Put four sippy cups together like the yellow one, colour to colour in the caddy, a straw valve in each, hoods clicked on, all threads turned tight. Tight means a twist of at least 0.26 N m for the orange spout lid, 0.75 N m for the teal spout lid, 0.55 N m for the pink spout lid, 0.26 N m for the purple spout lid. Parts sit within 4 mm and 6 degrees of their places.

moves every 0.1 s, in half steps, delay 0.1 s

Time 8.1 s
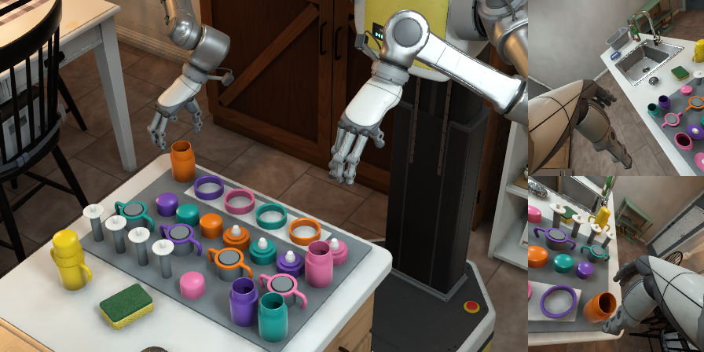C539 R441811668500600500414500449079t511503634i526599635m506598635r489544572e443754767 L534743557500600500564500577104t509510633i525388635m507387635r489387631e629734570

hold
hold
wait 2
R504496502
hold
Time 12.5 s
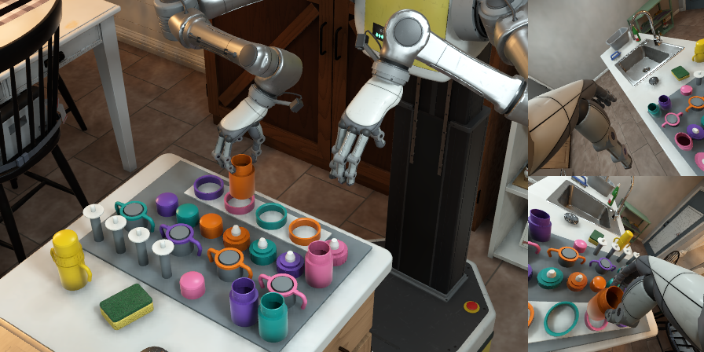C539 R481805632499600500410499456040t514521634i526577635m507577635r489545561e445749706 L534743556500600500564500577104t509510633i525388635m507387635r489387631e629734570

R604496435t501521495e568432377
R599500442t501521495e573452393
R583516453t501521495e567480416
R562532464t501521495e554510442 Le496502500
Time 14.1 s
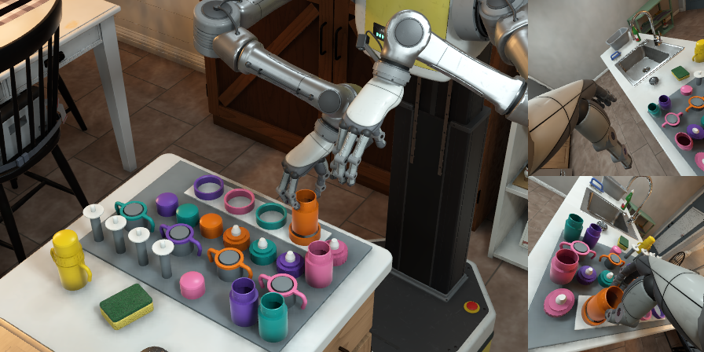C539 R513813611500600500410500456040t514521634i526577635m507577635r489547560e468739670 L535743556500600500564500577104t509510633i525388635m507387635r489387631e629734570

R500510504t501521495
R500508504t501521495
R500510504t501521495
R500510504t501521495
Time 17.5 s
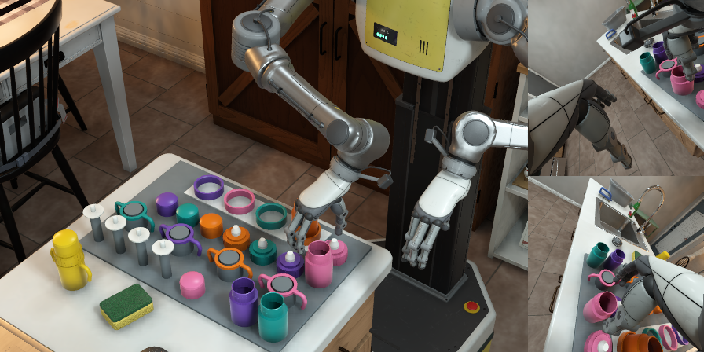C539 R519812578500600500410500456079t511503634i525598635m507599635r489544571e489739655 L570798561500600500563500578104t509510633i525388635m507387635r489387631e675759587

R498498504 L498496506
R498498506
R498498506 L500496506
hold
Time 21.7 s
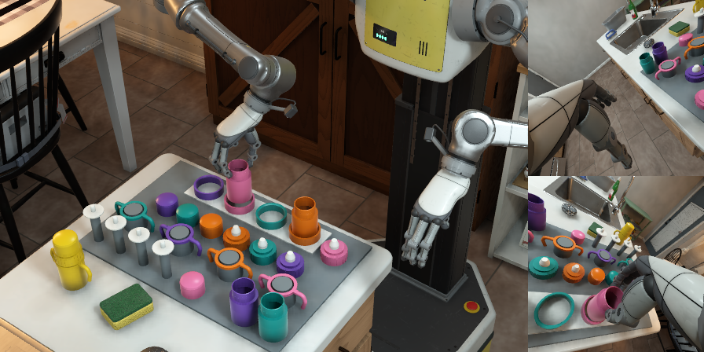C539 R476812639500600500410500456039t514522634i526576635m507576635r489547560e442734711 L570798561500600500563500578104t509510633i525388635m507387635r489387631e675758587

R500508502t501522495
R500510502t501522495
R500510502t501522495
R500510504t500522495
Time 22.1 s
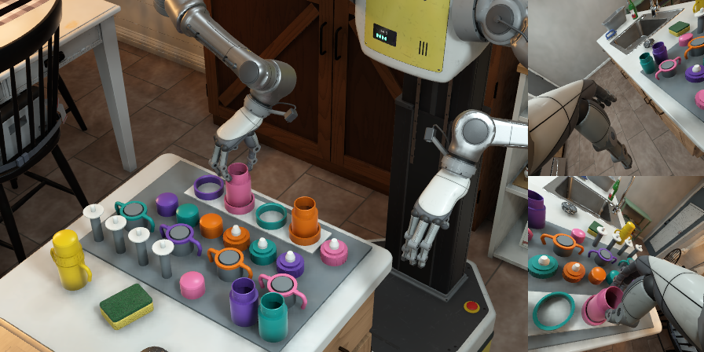C539 R476815638500600500410500456039t514522634i526576635m507576635r489547560e443735710 L570798561500600500563500578104t509510633i525388635m507387635r489387631e675758587

R500510504t500522495
R500510502t500522495
R500510502t500522495
R500510504t500522495
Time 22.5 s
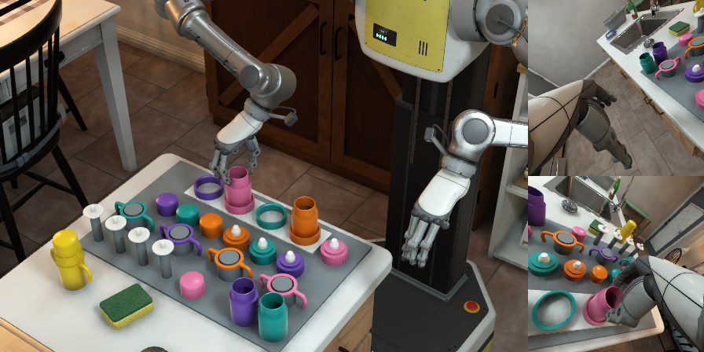C539 R476817638500600500410500456039t514522634i526576635m507576635r489547560e443737710 L570798561500600500563500578104t509510633i525388635m507387635r489387631e676758587

R500506504t500522495
Rt500522495
R500502502t500522495
Rt500522495
Rt500522495
Rt500511498i499494499m500495499
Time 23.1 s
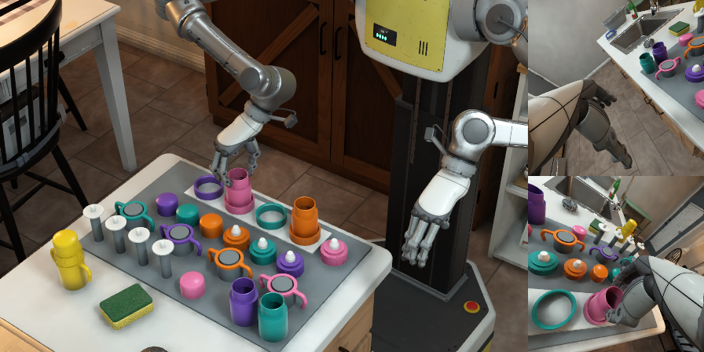C539 R476818638500600500410500456040t514520634i526577635m507577635r489547560e443738709 L570798561500600500563500578104t509510633i525388635m507387635r489387631e675758587

R500500502t500501500i500499500m500499500
Rt500499500i500501500m500501500
hold
R502492504t500500499i500501500m500501500
R500476504t500499500i500501500m500501500
R500462494t499496500i500506500m500506500
R503458482500496500500t499493500i500509500m500510500r500498505
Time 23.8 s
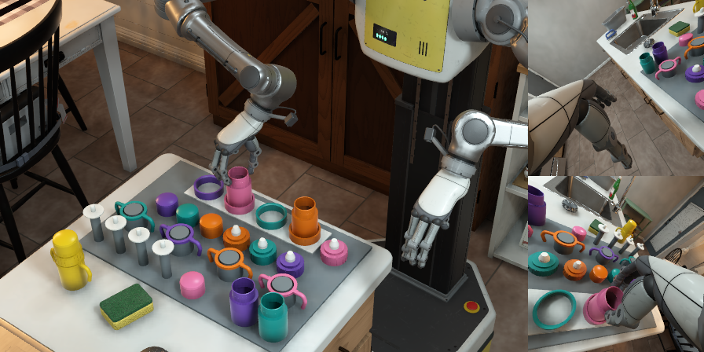C539 R476816638500600500410500456044t513519634i526578635m507578635r489547560e443737710 L570798561500600500563500578104t509510633i525388635m507387635r489387631e675758587

R505466450500488500500t499491500i500511500m500512500
R504482412500482500500t498490500i500511500m500511500r500499506
R505494381500476500500t498490500i500511500m500511500r500499506
R506500369500472500500i500508500r500499505
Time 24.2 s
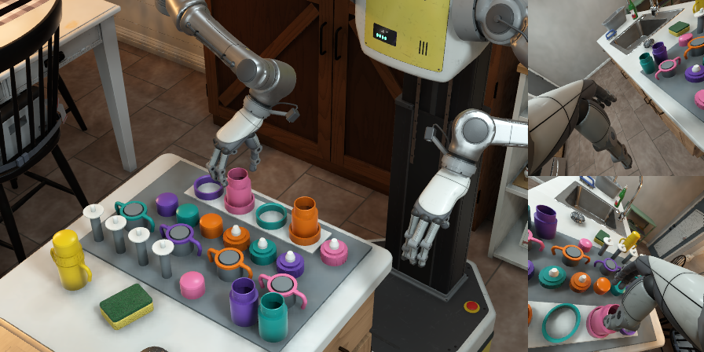C539 R476810627500600501414500449065t512510634i526590635m507591635r489545565e445733704 L570798561500600500563500578104t509510633i525388635m507387635r489387631e675758587

R508498367498472500500r500498504
R508496367496472500500t500499500r500499502
R506496367496472500500
R506498367496472500500
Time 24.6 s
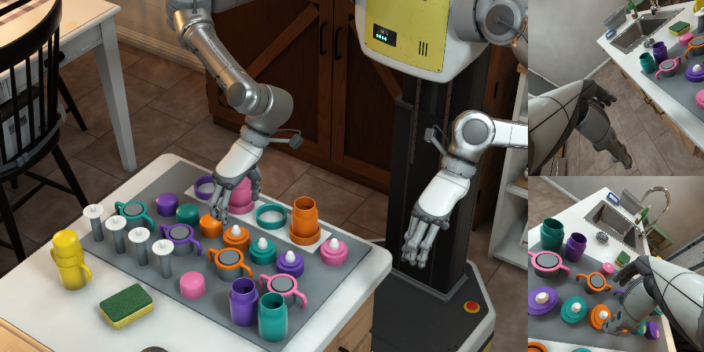C539 R478810602500600502424501435080t511503634i526598636m507598635r489543571e453735688 L570798561500600500563500578104t509510633i525388635m507387635r489387631e675758587

R506498365496472500500
R508498367496472500500
R507502381496476500500
R504504406494480500500
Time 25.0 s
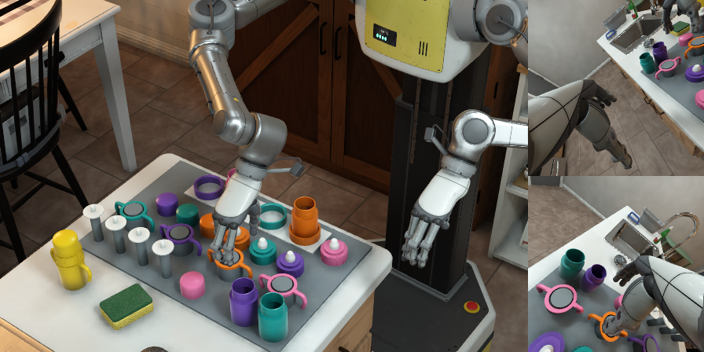C539 R479810569500600502441502419080t511503634i526598636m507598635r489543571e467740671 L570798561500600500563500578104t509510633i525388635m507387635r489387631e675758587

R502508436494486500500
R500510466496492500500
R499508488
hold
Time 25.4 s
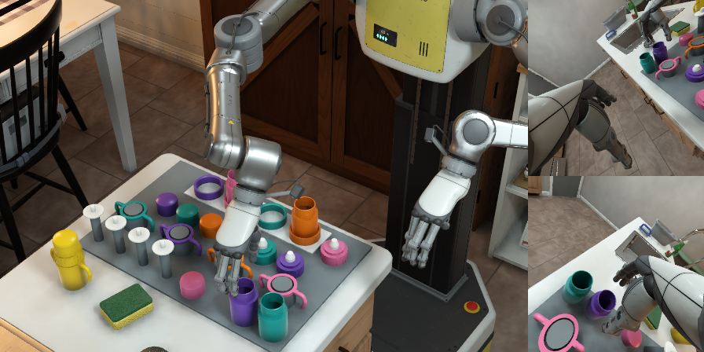C539 R480811553500600502451502413080t511503634i526598636m507598635r489543571e481745661 L570798561500600500563500578104t509510633i525388635m507387635r489387631e675758587

hold
hold
R500508504498500500500t501504500i500497500m500497500
R500518504t501507500i500493500m500493500
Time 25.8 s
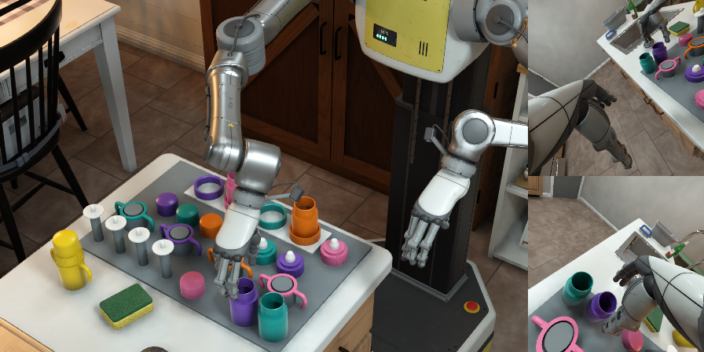C539 R480812552500600501451500413080t511503634i526598636m507598635r489543571e481745660 L570798561500600500563500578104t509510633i525388635m507387635r489387631e675758587

R500528504t502510500i500490500m500490500
R500530504t502511500i500490500m500489500
R500524506t502511500i500490500m500489500
R500516506t502510500i500489500m500489500
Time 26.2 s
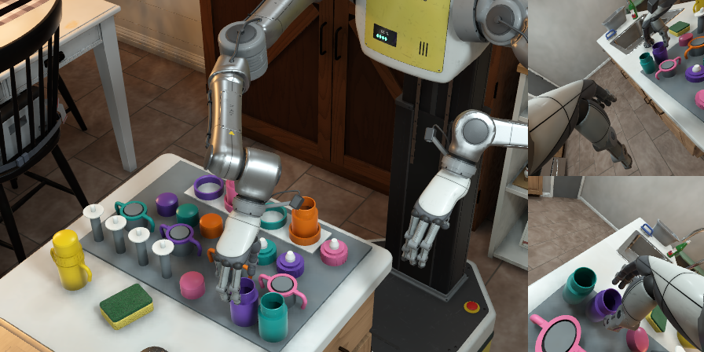C539 R480818552500600500451500413060t512513634i526588636m507588635r489543571e482748660 L570798561500600500563500578104t509510633i525388635m507387635r489387631e675758587

Rt501509500i500489500m500489500
Rt501509501i500495500m500495500
Rt500499500i500499500m500499500
Rt500507498i499496499m500497498r500500499
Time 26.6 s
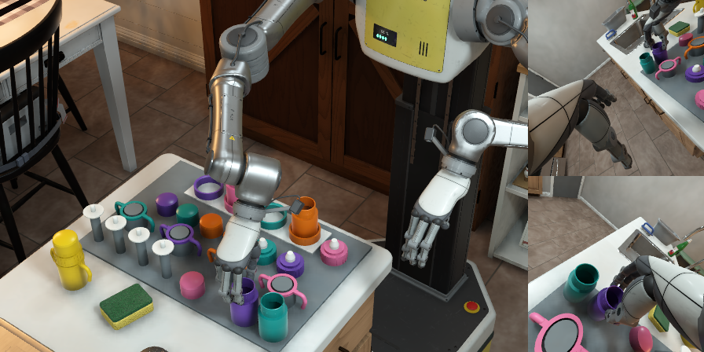C539 R480820552500600500451500413041t514521635i526578636m507578636r489543571e483750660 L570798561500600500563500578104t509510633i525388635m507387635r489387631e675758587

R500490504t501515496i499491498m500492497r500500497
R501478508t502521495i498489497m500490496
R497450522498502500500t501520496m500491497r500500497
R491424545500506500500t502521495i499488497m500489497r500500497
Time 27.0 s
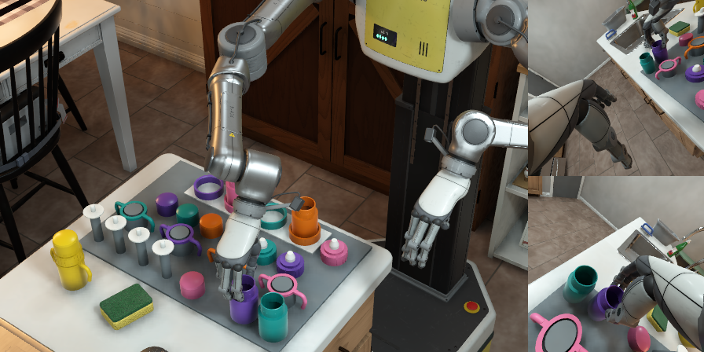C539 R480817553500600500451500413039t514522634i526577635m507577635r489543568e482749660 L570798561500600500563500578104t509510633i525388635m507387635r489387631e675758587

R483408577500512500500t501521495i499488498r500500497
R477404606500518500500t501521495r500500497e414436572
R472410624502520500500t501522495i498489498m499490497r500501497
R472420628502522498500t502522495r500501497
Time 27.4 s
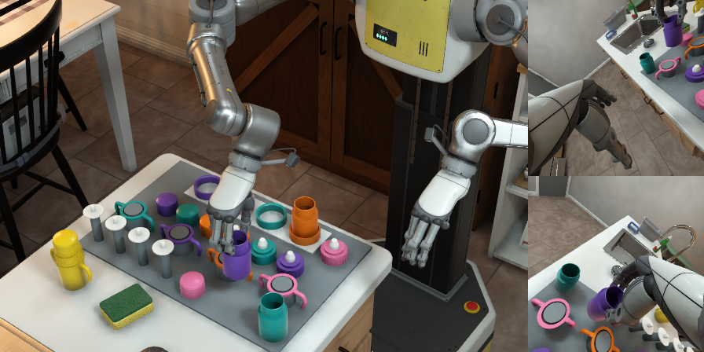C539 R476799570499600498442498418039t514522634i526577635m507576635r489543565e466736672 L570798561499600500563500578104t509510633i525388635m507387635r489387631e675758587

R472442628502522498500t502522495r500501497
R472462628504522498500t502522495
R472480628504522500500t501522495r500501498
R470492626504522500500t501522495
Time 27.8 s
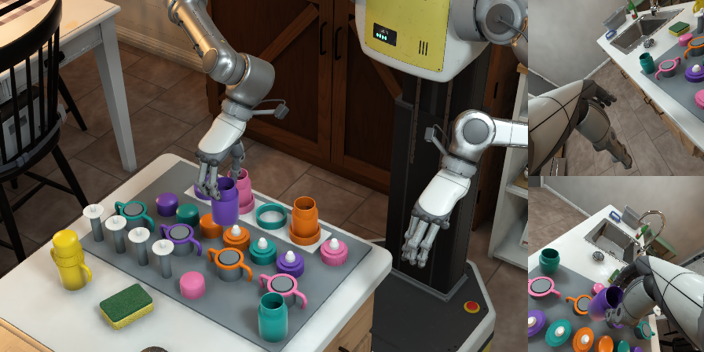C539 R470788597500600498430498429039t514522634i526577636m506576635r489545561e451724692 L570798561499600500563500578104t509510633i525388635m507387635r489387631e676758587

R470498628504522498500t501522495r499502499
R472500630504522498500t501522495
R472502628502522500500t501522495
R472510626502522500500t501522495
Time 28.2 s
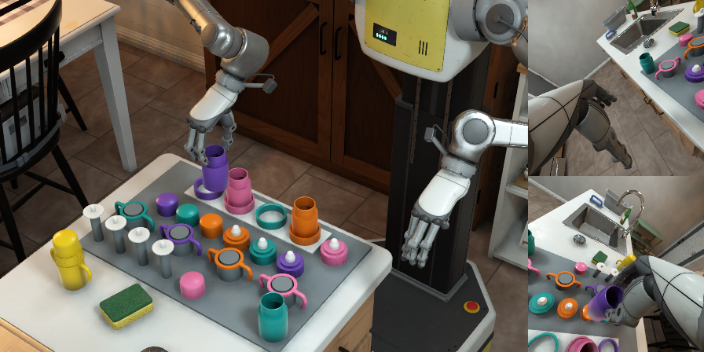C539 R464788624500600498419499441039t514522634i526577635m506576635r489547560e443720712 L570798561499600500563500578104t509510633i525388635m507387635r489387631e676758587

R473534618504520500500t501522495
R477560606504518500500t501522495
R481578581502514500500t501522495
R487582555502510500500t501522495
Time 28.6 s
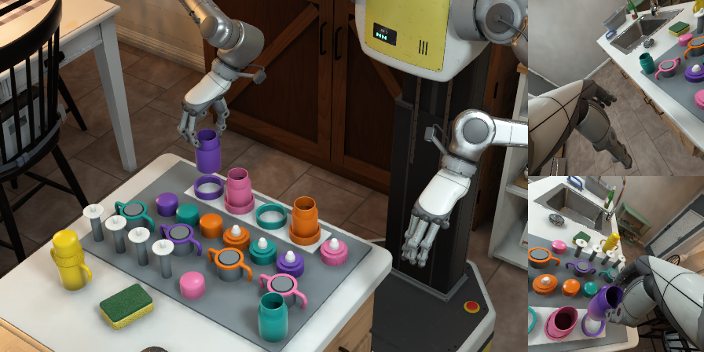C539 R459797647499600499412499453039t514522634i526577636m506576635r488547560e439722731 L570798561500600500563500578104t509510633i525388635m507387635r489387631e676758587

R494570530502506500500t501522495
R499554514t501522495
R500532506t501522495
R502514502t501522495
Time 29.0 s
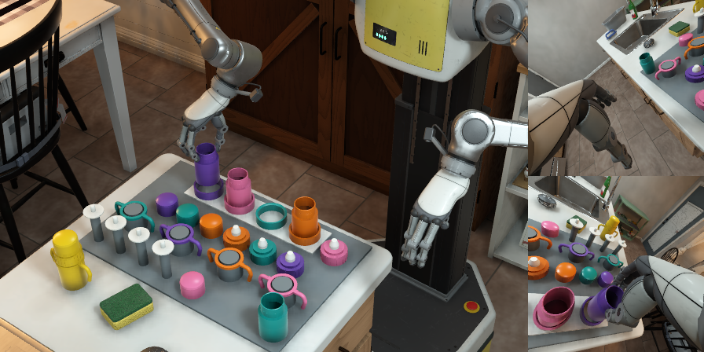C539 R457811653500600500410500456039t514522634i526577635m506576635r488547560e438729734 L570798561500600500563500578104t509510633i525388635m507387635r489387631e675758587

Rt501522495
Rt501522495
Rt501522495
R500498502t501522495
Rt500522495
Rt500522495
Rt500522495
Rt500522495
Rt500522495
Rt500522495
Rt500522495
Rt500522495
R502500502t500522495
R502502500t500522495
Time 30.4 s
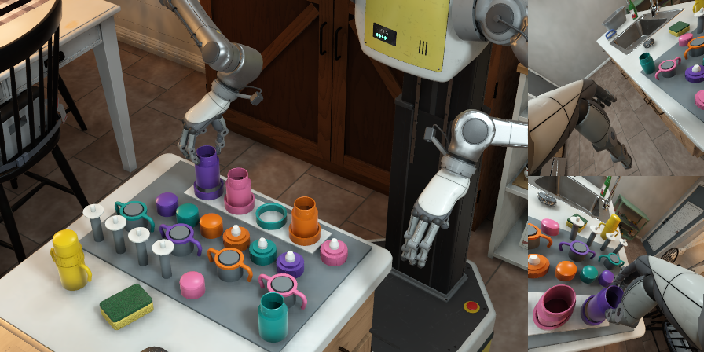C539 R457812653499600500410499456039t514522634i526577635m506576635r488547560e438731734 L570798561500600500563500578104t509510633i525388635m507387635r489387631e675758587

R502506500t500522495
R502508502500500498500t500522495
R500510502t500522495m500491498
R500510502t500522495
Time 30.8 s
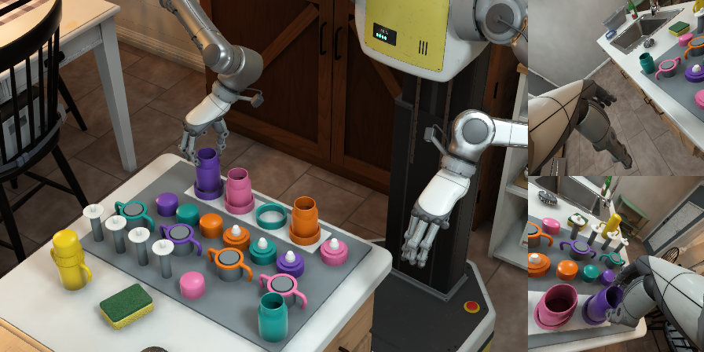C539 R458814652500600500410500456039t514522634i526577635m506576635r488547560e438731733 L570798561500600500563500578104t509510633i525388635m507387635r489387631e675758587

R500510502t500522495
R500510502t500521495
R502510502t500521495m500490497
R502510504t500521495
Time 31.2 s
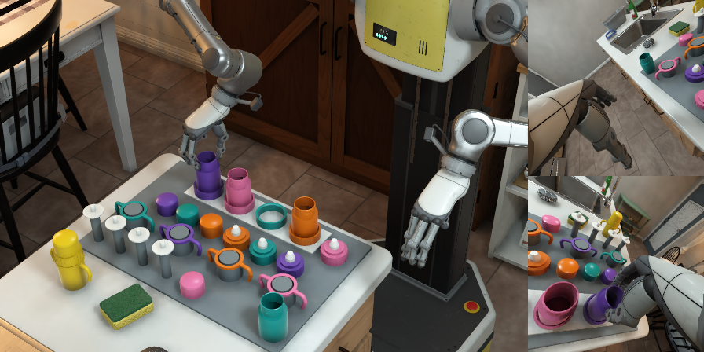C539 R457816652500600500410500456039t514522634i526577636m507576636r488547560e438733733 L570798561500600500563500578104t509510633i525388635m507387635r489387631e675758587

R500510504t500522495
R500508502t499522495
Rt499522495
Rt499522495
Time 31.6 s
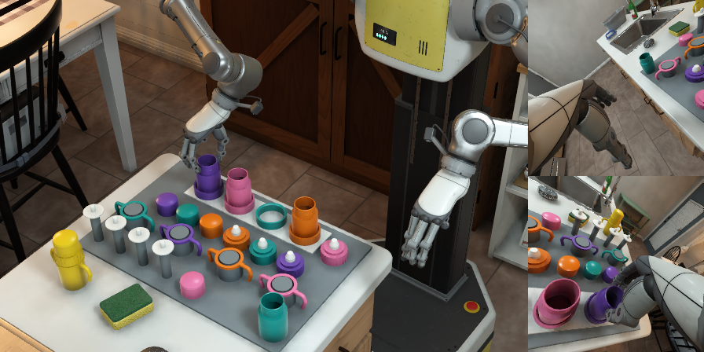C539 R457819652500600500410500456039t514522634i526577635m507576636r488547560e438734733 L570798561500600500563500578104t509510633i525388635m507387635r489387631e675758587

Rt499522495
Rt499522495
Rt499513498i499493499m500494499
Rt500502500i500499500m500499500
R502498502t500499500i500501500m500501500
hold
R500494502i500501500m500501500
R500480502t500499500i500501500m500501500
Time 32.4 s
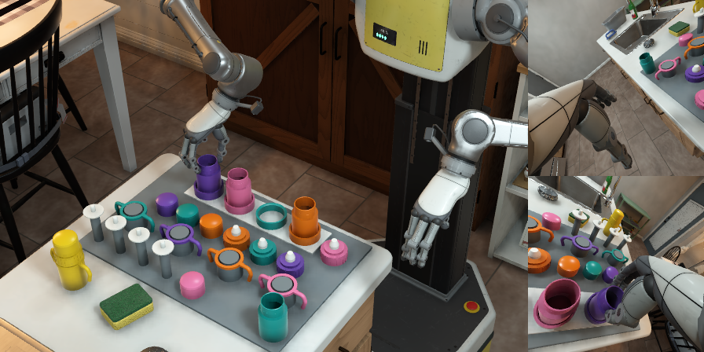C539 R458819652500600500410500456042t514520634i526578636m507578636r488547560e438734732 L570798561500600500563500578104t509510633i525388635m507387635r489387631e675758587

R504466494500498500500t499496500i500504500m500504500
R510458475500496500500t499492500i500508500m500509500r500498504
R521462447500490500500t499491500i500510500m500511500r500499505
R532478410500484500500t498490500i500511500m500512500r501499506
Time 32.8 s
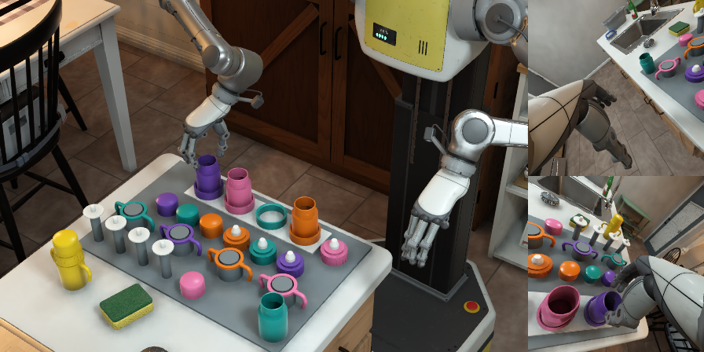C539 R458813650500600500411500455051t513516634i526583636m507582636r488546561e438731731 L570798561500600500563500578104t509510633i525388635m507387635r489387631e676758587

R539492385500480500500t498490500i500511500m500511500r501499506
R542498377500478500500t499492500i500509500m500509500r500499505
R544498375498476502500t499496500r500499504
R544498375498476502500t500499500
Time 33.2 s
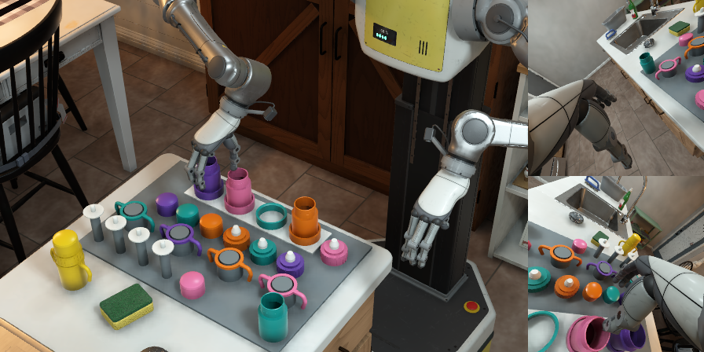C539 R465810630501600501417501445074t511505634i526595636m507595636r489545568e442733712 L570798561500600500563500578104t509510633i525388635m507387635r489387631e675758587

R544496377498476500500
R544496377496476500500
R542498375496476500500
R542498375496476500500
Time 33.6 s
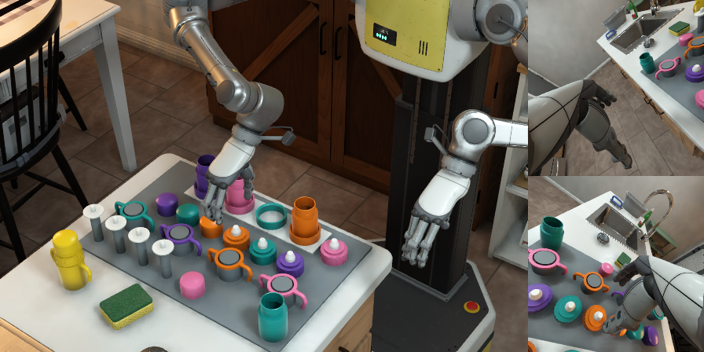C539 R474810603500600501428501431080t511503634i526599636m507599636r489544571e451736691 L570798561500600500563500578104t509510633i525388635m507387635r489387631e676758587

R542498377496478500500
R542498377496478500500
R542498377496476500500
R542498379496476500500
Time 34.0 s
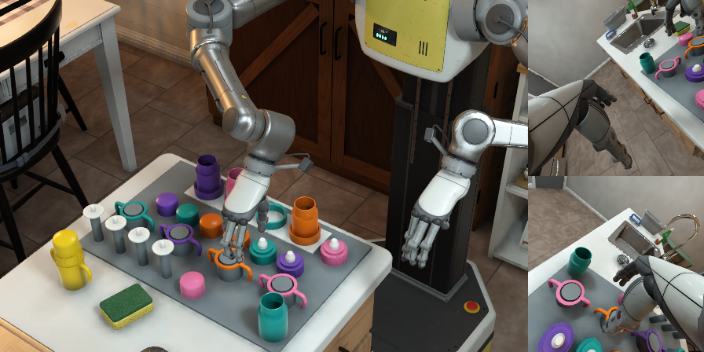C539 R485810572500600501443501418080t511503634i526599636m507599636r489544571e466739672 L570798561500600500563500578104t509510633i525388635m507387635r489387631e675758587

R537498387496480500500
R530502408496484500500
R522506434496488500500
R512508465496492502500
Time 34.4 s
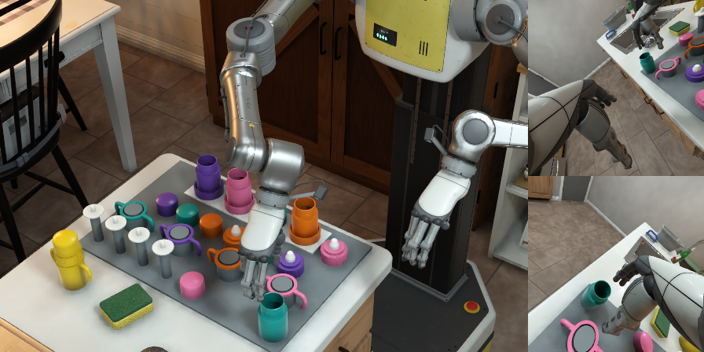C539 R493810547501600502456502410080t511503634i526599636m507599636r489544571e490744655 L570798561500600500563500578104t509510633i525388635m507387635r489387631e675758587

R503508488
R498504500496500500500
hold
hold
